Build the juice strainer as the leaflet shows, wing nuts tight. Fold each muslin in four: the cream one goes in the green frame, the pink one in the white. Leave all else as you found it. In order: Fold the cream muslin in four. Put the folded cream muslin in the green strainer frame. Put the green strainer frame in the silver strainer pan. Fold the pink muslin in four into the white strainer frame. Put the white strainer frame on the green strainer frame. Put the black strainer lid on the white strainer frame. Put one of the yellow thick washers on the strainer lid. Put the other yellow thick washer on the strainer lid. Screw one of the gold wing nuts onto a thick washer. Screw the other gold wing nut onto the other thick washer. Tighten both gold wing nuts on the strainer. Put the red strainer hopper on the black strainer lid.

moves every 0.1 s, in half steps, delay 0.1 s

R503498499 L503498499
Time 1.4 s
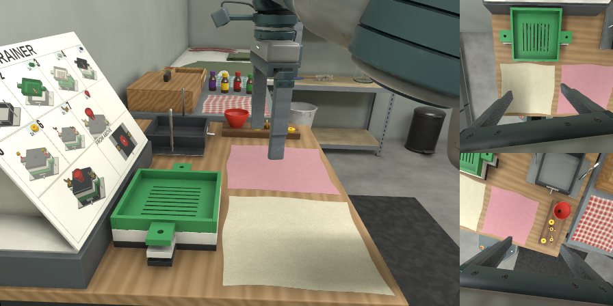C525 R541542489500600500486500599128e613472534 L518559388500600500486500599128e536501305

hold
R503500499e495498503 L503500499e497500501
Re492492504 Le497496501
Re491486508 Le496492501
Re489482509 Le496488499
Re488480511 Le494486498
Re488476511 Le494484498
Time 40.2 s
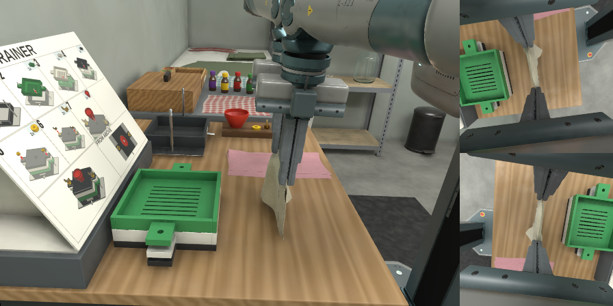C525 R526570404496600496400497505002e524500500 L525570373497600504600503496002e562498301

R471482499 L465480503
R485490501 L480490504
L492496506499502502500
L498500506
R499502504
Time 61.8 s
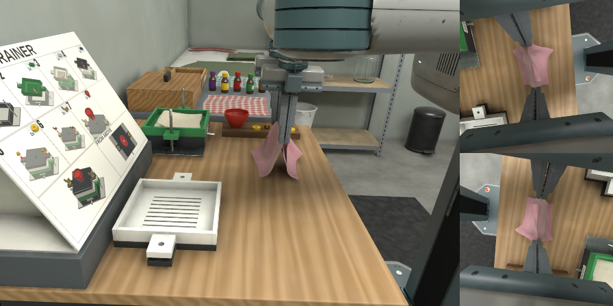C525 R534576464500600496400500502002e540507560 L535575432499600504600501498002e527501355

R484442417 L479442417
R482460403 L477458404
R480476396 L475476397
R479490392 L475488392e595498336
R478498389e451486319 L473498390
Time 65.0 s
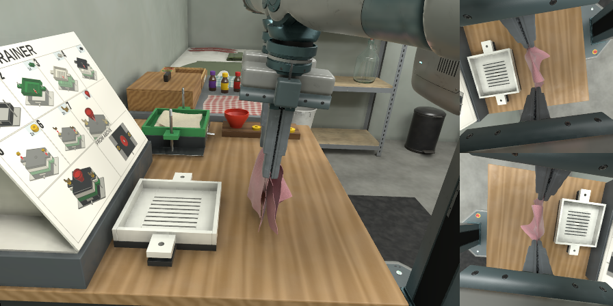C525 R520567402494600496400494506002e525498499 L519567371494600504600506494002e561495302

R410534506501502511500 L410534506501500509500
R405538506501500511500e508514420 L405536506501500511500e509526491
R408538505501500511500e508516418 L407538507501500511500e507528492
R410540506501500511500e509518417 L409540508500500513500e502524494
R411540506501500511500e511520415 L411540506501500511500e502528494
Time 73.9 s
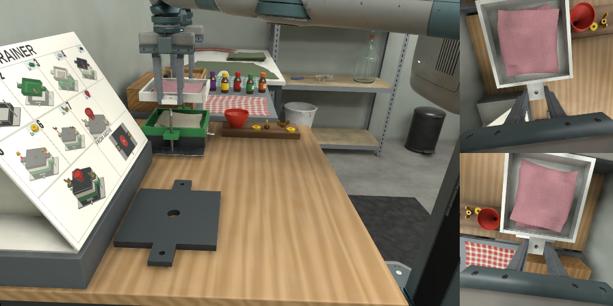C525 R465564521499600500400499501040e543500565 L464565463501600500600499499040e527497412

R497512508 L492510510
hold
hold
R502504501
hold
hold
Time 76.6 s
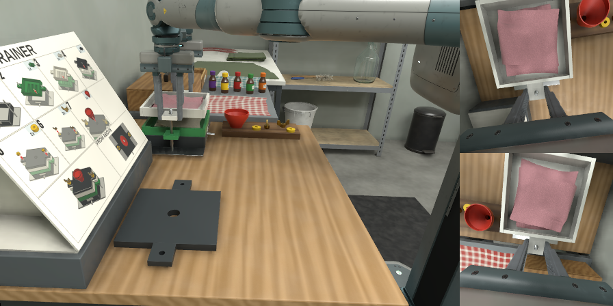C525 R464576522499600500400499501040e544506565 L463576464501600500600499498040e528504416

hold
R502508501 L497506503
R502516501 L497514503
R502528501 L496526505
R501536503e470498456 L496536505
R501540503 L496538505
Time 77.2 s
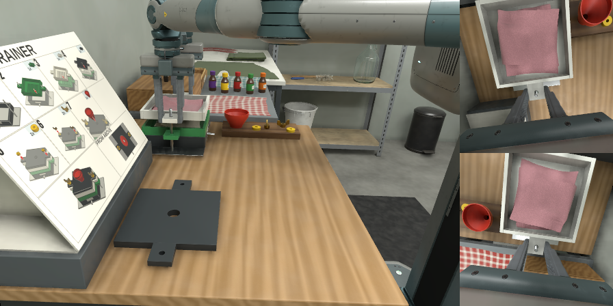C525 R465579522500600500400500501040e543508565 L464580464501600500600499498040e528506416

R499536502 L494534504
R502526501 L494524504
R502518501501502498522 L494518504501500503522
L496508505
R502504501 L497504503
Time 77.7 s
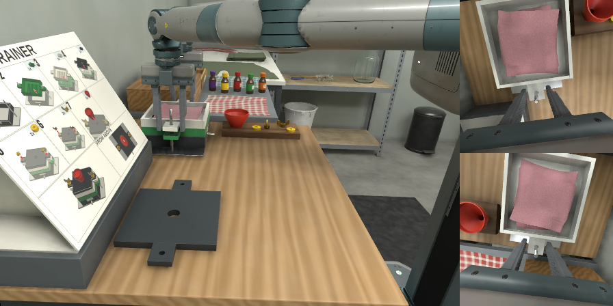C525 R465584522500600500400500502062e543509564 L463584465500600500600500499062e528509416

R501500503 L495500503
R501496503 L495496503
R501484503 L497482503
R501466503 L497466503
R500434500 L497434501
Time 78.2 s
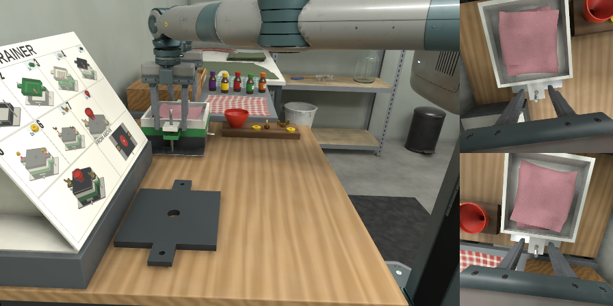C525 R465582522500600500400500502062e543509564 L463583465500600501600500499062e528509415

R502410494 L499410496
R504406474 L502406475e478432402
R509422448 L506422449
R512452413 L510452413498502499500
R513478384 L513478386
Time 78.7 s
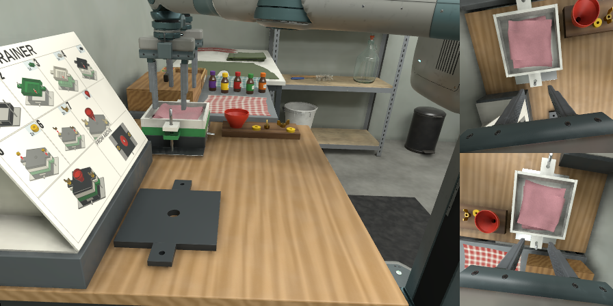C525 R465566517500600500400500502062e542501564 L464566459499600500600501499062e526498409

R516496368e445480399 L515494368
R517502360 L516500362e498494299
R519504361 L519502361e511494301
R521502361 L520502363
R521504361 L520504363
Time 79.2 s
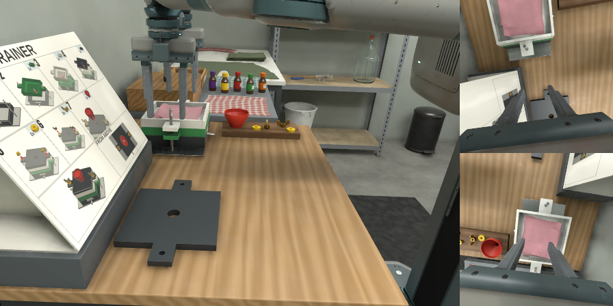C525 R468564487500600500400500502062e535499550 L467565429499600500600501498062e524494373

R519504361 L518504363
R517506360e449492348 L517504360e545506334
R517506360498502499500e456490342 L517504360e551506340
R518508363 L518506363e554510349
R519516367500502500503 L519514367501502498503e558518359
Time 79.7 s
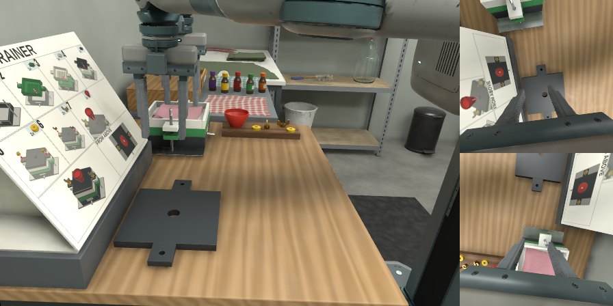C525 R472565460501600500400501503062e529499535 L470565403499600500600501498062e528494351

R519534374 L517532373e561526368
R517554379 L515554379500500500504
R515572385 L515570385498500499500
R513580391497500501500 L516580389
R516586396 L514584395
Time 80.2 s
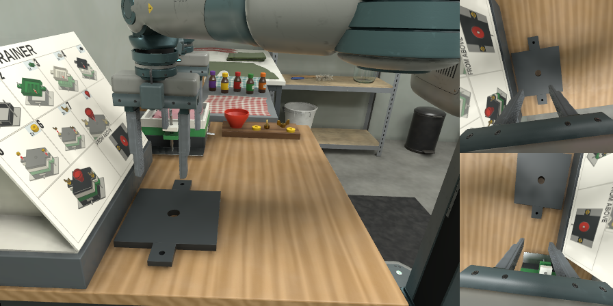C525 R475575432501600501400501503065e525505510 L473576375499600500600501497066e539499328

R515580404497500501503e508542330 L514580401
R514568420 L511566422500500500503
R510548444 L511546442
R508528471 L506526468
hold
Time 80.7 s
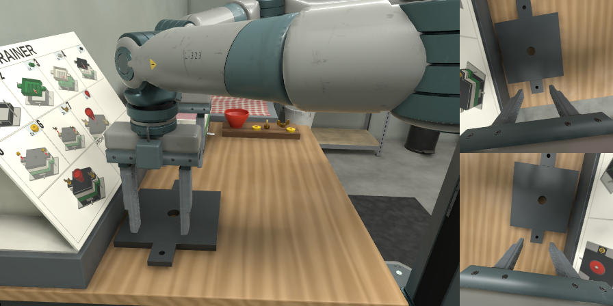C525 R477588416501600500400501503068e525512495 L475588359500600500600500497069e545505319

R502506501 L502504501
hold
hold
hold
R503510503 L503508505500500500497
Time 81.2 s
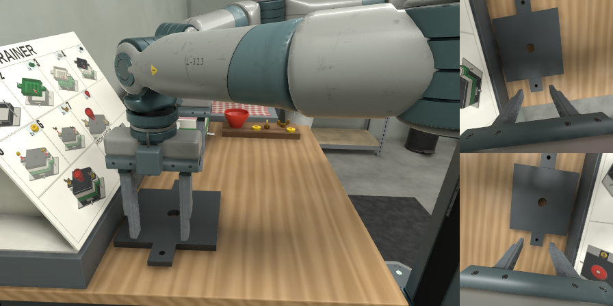C525 R477588416501600500400501503068e525512494 L475589358500600500600500497069e545505318

R501520504500498500494 L503518505500500500493
R501536504 L503534505
R499548504502498501496 L501546504500498500496
R501554503 L501552504
R501554504 L503550503
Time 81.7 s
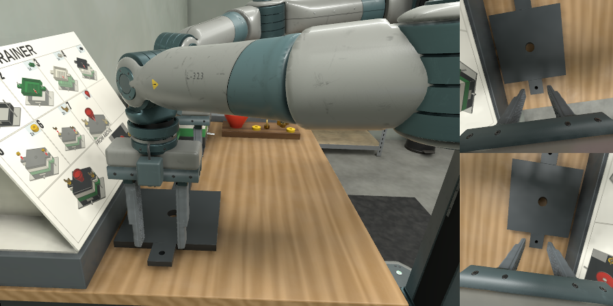C525 R477595415501600500400501502058e526516492 L475595358500600500600500498058e545509319

R503544505 L503540503
R503530505 L503528505
L503516505
R505508504500500500470 L503506505500500500470e514508484
R503504503 L503504503
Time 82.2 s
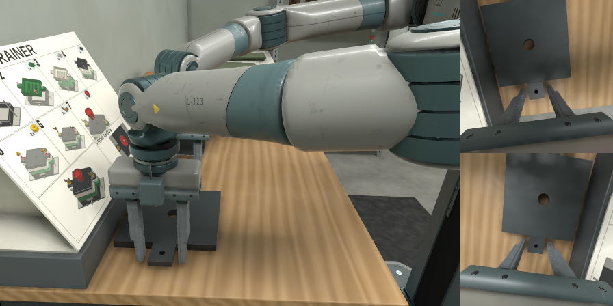C525 R477601416501600500400501502058e527519491 L475601358499600500600501498057e545512320

R503504503
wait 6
L503502503
hold
hold
R503496505 L503494503
R503484505 L503482505
R503460511 L501458511
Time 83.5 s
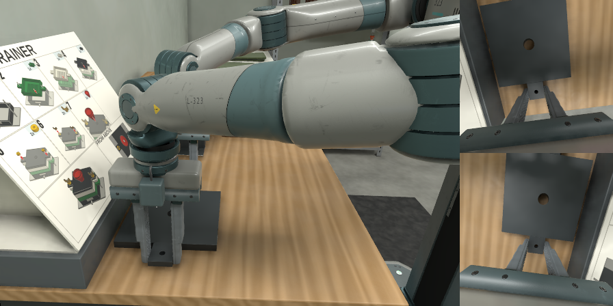C525 R477601415501600500400501502040e527519491 L475601358500600500600500498040e545511320

R501434522e503458453 L500432519
R499414540e499446472 L500412538
R496400556497500501500e494440487 L498398556
R495394572e493436502 L495392572
R492390580 L492388580
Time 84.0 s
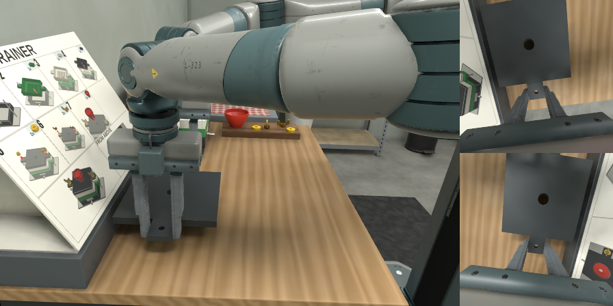C525 R476586421500600500400500502040e525509501 L475586364499600500600501498040e543503322

R492392586 L492392586e487462519
R492398588 L494400589e486458523
R492420601 L492420601
R490446613 L490446613
R487472626 L487472628
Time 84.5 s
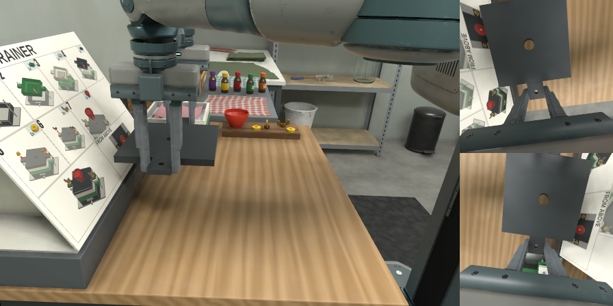C525 R474566438500600500400500502040e525499519 L473566381500600500600500498040e536493334

R486490637 L486490637
R487500641e507492536 L487500641e470512564
R487502641e509490535 L486502643e474512565
R487502641 L486502643e477508570
R487502641 L486502643e480510571
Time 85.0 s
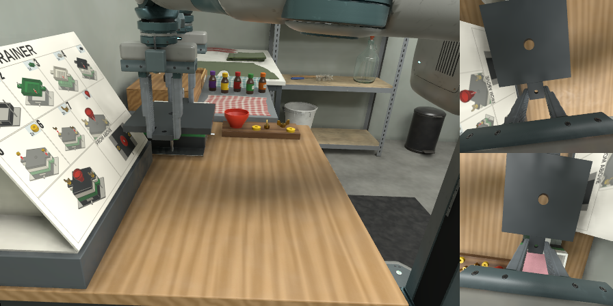C525 R471564463500600500400500502040e529498536 L470564406500600499600500498040e528493352

R486502643 L486502643e484510575
R486502643 L484502642
R484504642 L484502642
R485504640 L485502640
R485504639e506490513 L485504639
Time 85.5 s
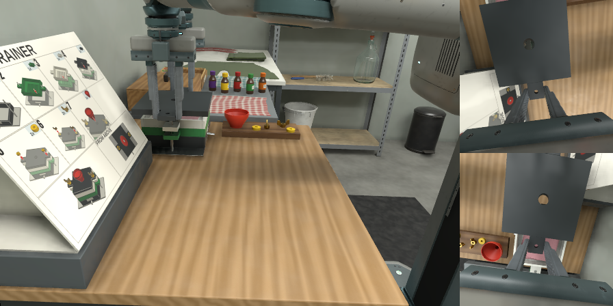C525 R468564491500600499400500501040e536499553 L467564434501600500600499499040e523494379

R487502635e504486508 L485504634
R489504616 L484506619
R491506596 L484508598
R492510567 L488510568
R496510543 L490512543
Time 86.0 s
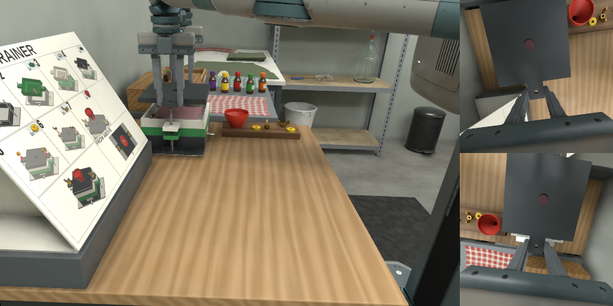C525 R465565518500600499400500501040e543500565 L464565461501600500600499499040e526497412

R497512520 L492512523
R499510510 L494510513
L494508506
hold
L495502503
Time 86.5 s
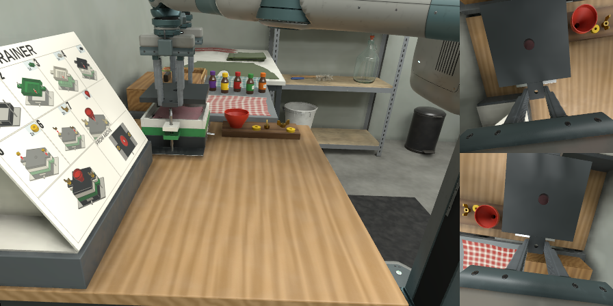C525 R464566522499600499400499501040e544501566 L464566465501600500600499499040e528499416

hold
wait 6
R502502501 L496502501
R503504499 L494504500
R503508499 L494508500
R503512499 L492512499
